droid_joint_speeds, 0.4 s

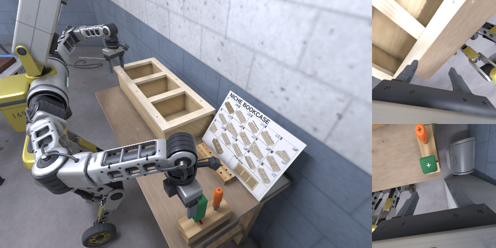R joints 131 79 -120 62 92 -103 -27, 373 -617 272, 0 0 -100, 15 -99 0, 80. L joints 104 74 -86 122 105 -104 -5, 334 300 253, -5 -1 -100, -82 -57 5, 78. Torso joints 357. Base. Camera 267 -885 810, 30 69 -66, 92 -39 1

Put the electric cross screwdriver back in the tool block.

[0.29, 0.46, 0.26, 0.39, -0.40, -0.43, -0.06, 0.27, 0.00, 0.00, 0.00, 0.00, 0.00, 0.00, 0.00, 0.29, 0.000, 0.000, 0.000, 0.000]
